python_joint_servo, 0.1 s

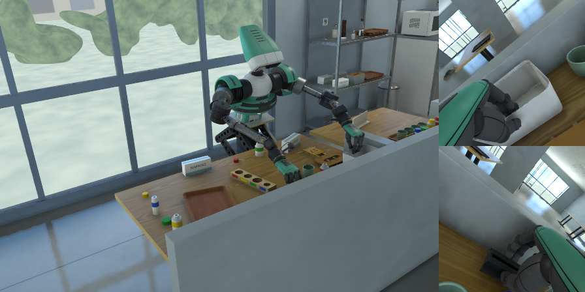R joints 101 45 -107 63 57 -25 49, 769 -330 49, 30 0 -95, 95 -4 30, 19, tips 15 28 124, 24 62 126, 6 63 126, -10 42 56, -22 41 51. L joints 75 33 -61 84 35 -62 45, 703 125 76, 17 -5 -98, -98 7 -17, 0, tips 16 -40 124, 25 -53 126, 7 -52 124, -10 -43 56, -22 -42 51. Torso joints 161. Base. Camera 1889 -1399 913, -78 48 -39, 54 84 -6
right.servo_j([1.765, 0.783, -1.874, 1.103, 1.002, -0.431, 0.863])
right.gripper.move(0.019)
right.move_thumb(0.015, 0.028, 0.124)
right.move_index(0.024, 0.062, 0.126)
right.move_middle(0.006, 0.063, 0.126)
right.move_ring(-0.010, 0.042, 0.056)
right.move_little(-0.022, 0.041, 0.051)
left.servo_j([1.313, 0.579, -1.061, 1.470, 0.618, -1.082, 0.782])
left.gripper.move(0.000)
left.move_thumb(0.016, -0.040, 0.124)
left.move_index(0.025, -0.053, 0.126)
left.move_middle(0.007, -0.052, 0.124)
left.move_ring(-0.010, -0.043, 0.056)
left.move_little(-0.022, -0.042, 0.051)
torso.move(0.161)
base.move(0.000, 0.000, 0.000)

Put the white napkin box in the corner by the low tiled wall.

right.servo_j([1.740, 0.747, -1.873, 1.046, 1.019, -0.420, 0.849])
right.gripper.move(0.005)
right.move_thumb(0.016, 0.042, 0.120)
right.move_index(0.023, 0.055, 0.123)
right.move_middle(0.005, 0.055, 0.122)
right.move_ring(-0.011, 0.042, 0.056)
left.servo_j([1.314, 0.578, -1.062, 1.469, 0.618, -1.082, 0.781])
left.move_thumb(0.023, -0.069, 0.109)
left.move_index(0.019, -0.035, 0.118)
left.move_middle(0.005, -0.037, 0.114)
left.move_ring(-0.010, -0.043, 0.055)
